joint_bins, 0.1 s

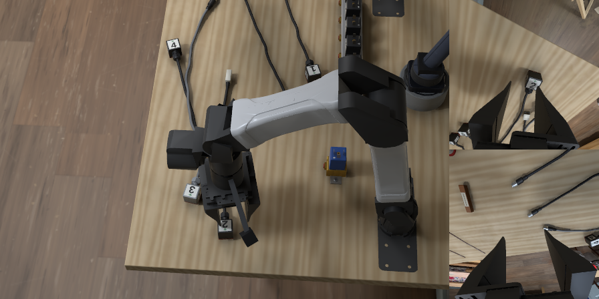R joints 1 26 73 82 90 1, 400 -292 119, -1 0 -100, -1 100 0, 75. L joints 0 11 110 60 87 -77, 361 334 44, -1 -5 -100, 98 22 -2, 48. Camera 272 926 1281, 8 -51 -86, -100 -8 -5

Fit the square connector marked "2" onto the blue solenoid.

128 128 128 128 128 128 255 130 130 127 128 133 125 163
